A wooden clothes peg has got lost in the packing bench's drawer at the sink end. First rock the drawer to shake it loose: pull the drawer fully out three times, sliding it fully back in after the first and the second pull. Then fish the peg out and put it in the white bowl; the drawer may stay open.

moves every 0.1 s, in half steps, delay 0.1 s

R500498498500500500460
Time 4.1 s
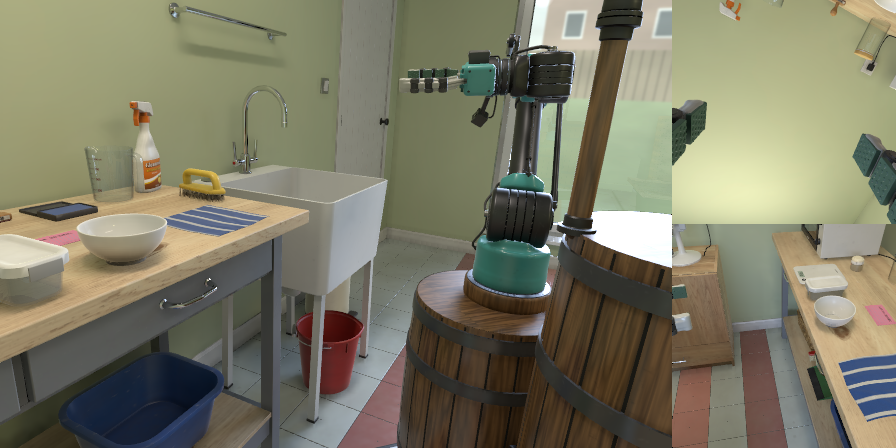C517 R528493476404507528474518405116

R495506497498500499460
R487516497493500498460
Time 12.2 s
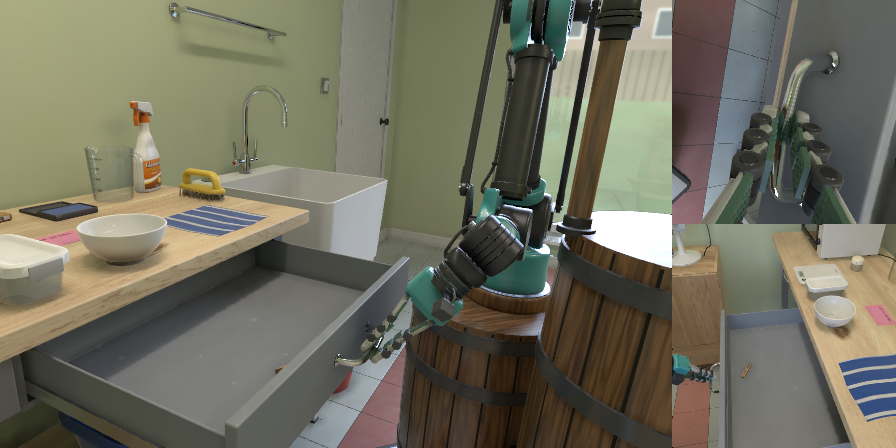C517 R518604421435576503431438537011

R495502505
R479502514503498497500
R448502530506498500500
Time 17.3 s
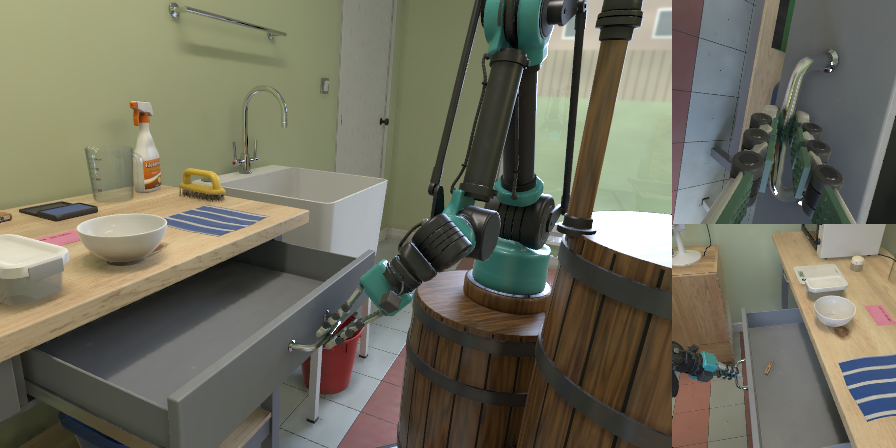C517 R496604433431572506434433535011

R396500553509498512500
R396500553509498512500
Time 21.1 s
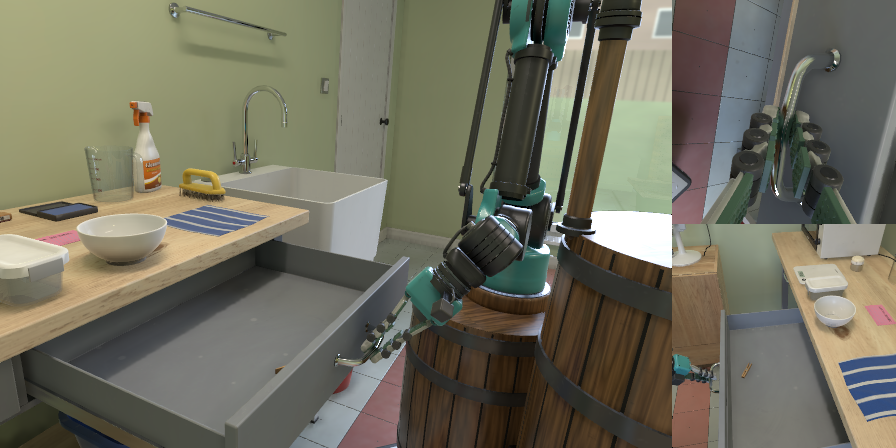C517 R518604422435576503430439537011

hold
hold
R502498500500500500500
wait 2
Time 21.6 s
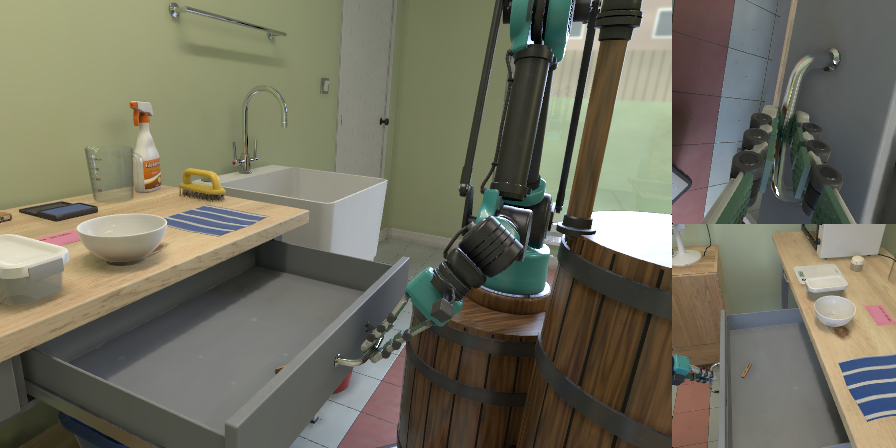C517 R518604422435576504431438538011

hold
R502498500500500500517
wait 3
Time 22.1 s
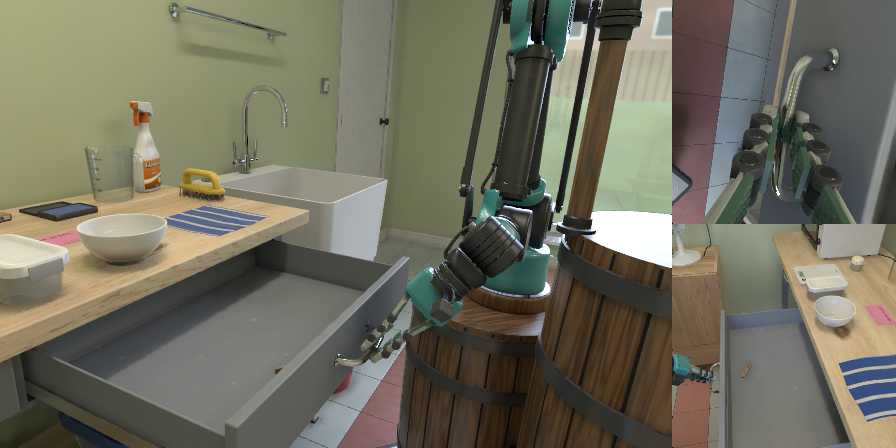C517 R518604422434575504431438538011

hold
R500498500
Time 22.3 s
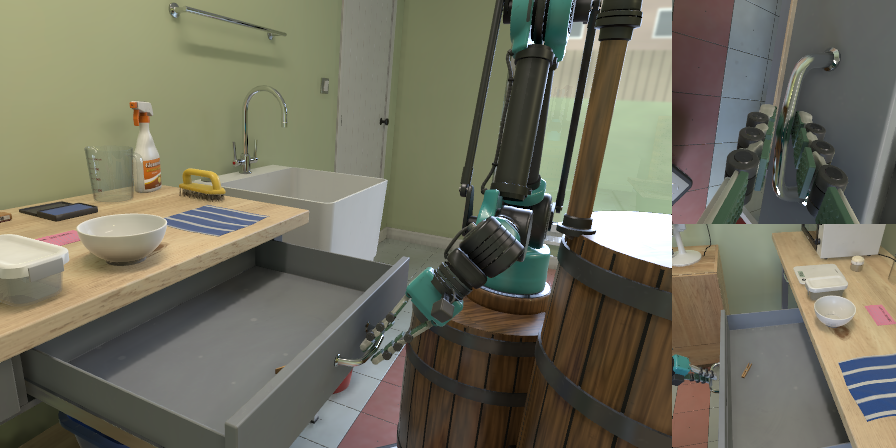C517 R518604422435575504431438538016

hold
hold
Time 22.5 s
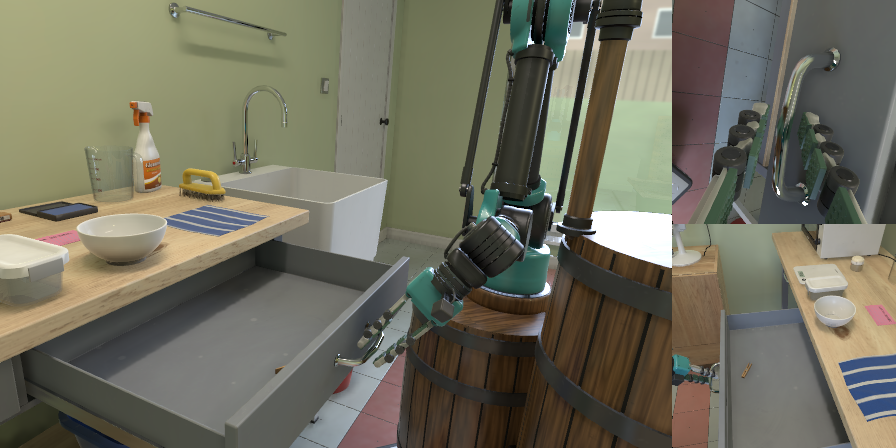C517 R518604422435576504431438538028

R502496500501498498500
R512486497503496495500
R518470498500498494500
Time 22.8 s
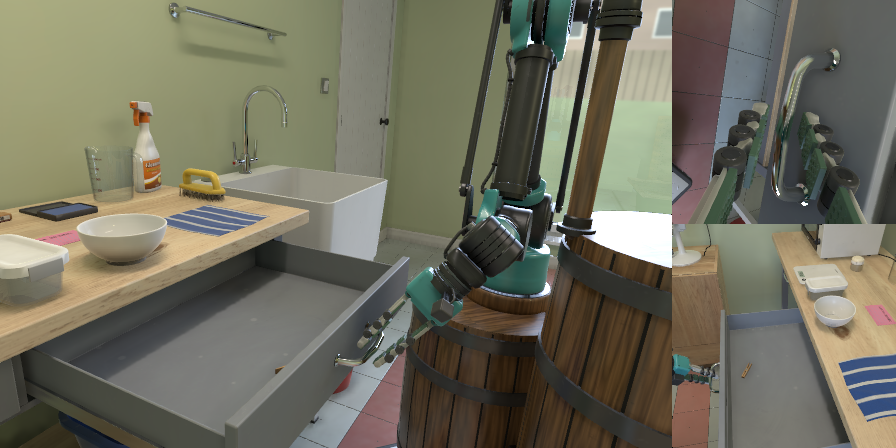C517 R518604422435576504430439537028

R513442501498506490500
R496418507494514483506
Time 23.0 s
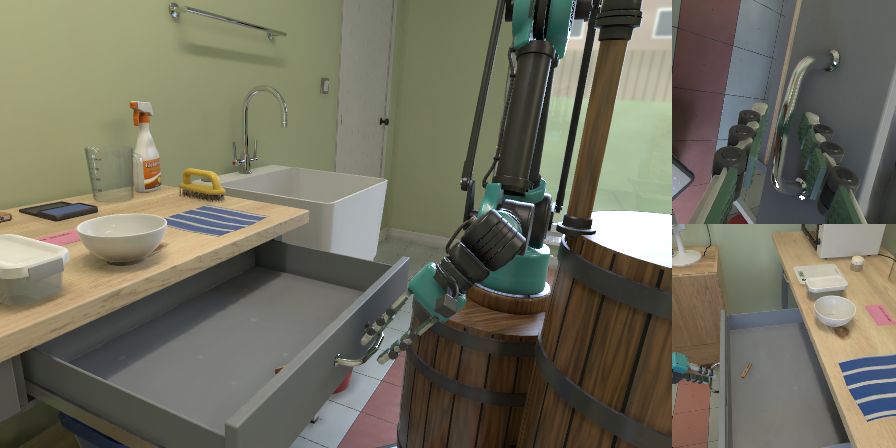C517 R520601421437578504429440536028

R466408513489522474500
R438410518487530466500
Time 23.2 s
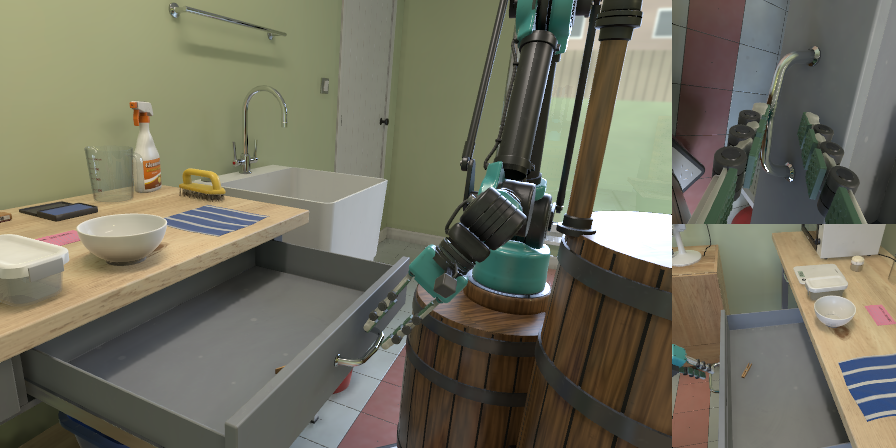C517 R520593422442581505427445541028

R412428518484536461500
R395452518483538457500
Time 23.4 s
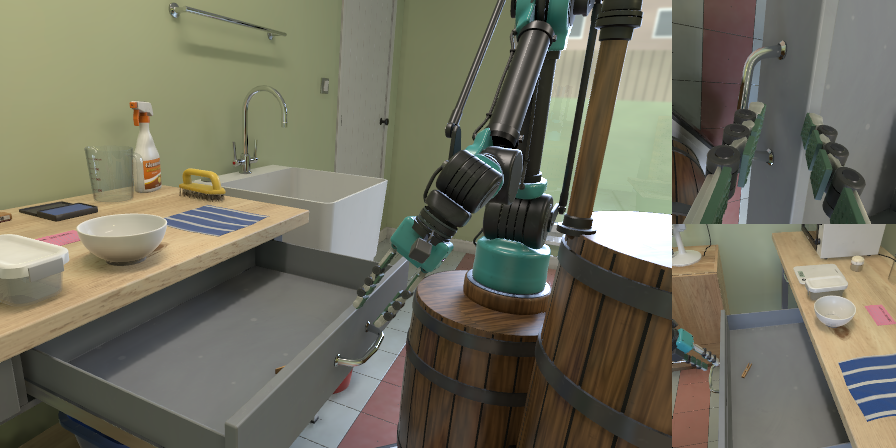C517 R516586423450587506425454548034

R388490514483538459500
R395524510486536460500
